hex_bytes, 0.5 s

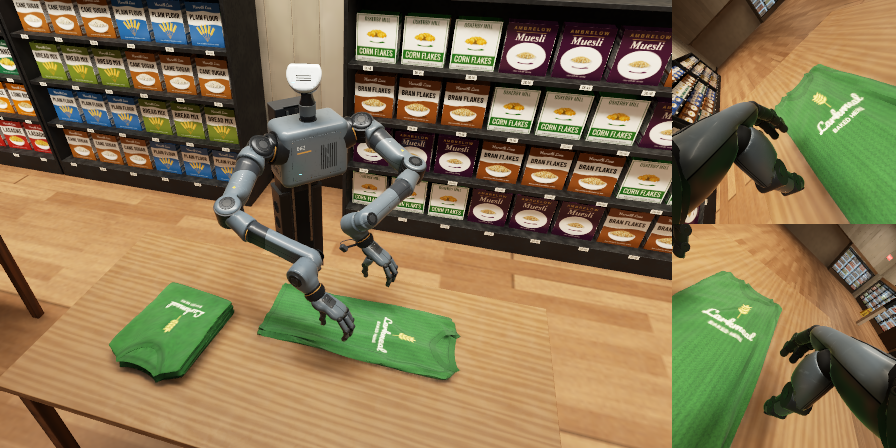R -3 1111 953, 0 100 -1, 90 -1 -44, 70, tips 16 3 124, 27 90 124, 6 90 124, -16 90 121. L 144 1110 1172, 0 100 -1, -90 0 43, 70, tips 17 -3 123, 28 -90 124, 6 -90 124, -16 -90 121. Base. Camera 1253, 0 60 80, 100 0 0

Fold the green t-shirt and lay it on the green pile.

8EB8D08228028026864638008008008008008008008008008008008008F2A0982A80E7FD682444800800800800800800800800800800800800800800800
